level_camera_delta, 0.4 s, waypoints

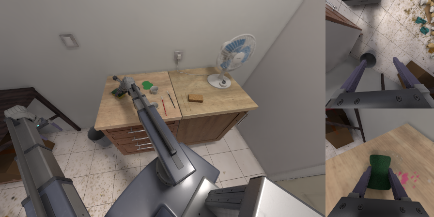R -362 631 670, -58 74 34, 51 1 86, 47. L -742 694 338, 0 100 0, -65 0 -76, 80. Camera 1524, 0 78 63, 100 0 0

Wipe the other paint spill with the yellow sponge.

R521501535500500500499 L500500500
